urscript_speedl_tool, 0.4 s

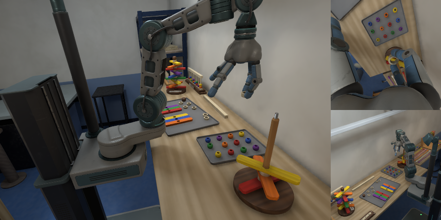R 232 204 563, 0 100 0, 51 0 -86, 139, tips 0 -126 136, 32 0 163, 0 32 162, -126 0 136. Base. Camera 498, -3 42 91, 100 8 0

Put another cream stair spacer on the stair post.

speedl(in_tool([-0.078, 0.212, -0.052, 0.00, 0.00, 0.00]), a=5)
rq_move(38)
set_thumb([0.000, 0.000, 0.000])
set_index([0.000, 0.000, 0.000])
set_middle([0.000, 0.000, 0.000])
set_ring([0.000, 0.000, 0.000])
set_base([0.000, 0.000, 0.000])
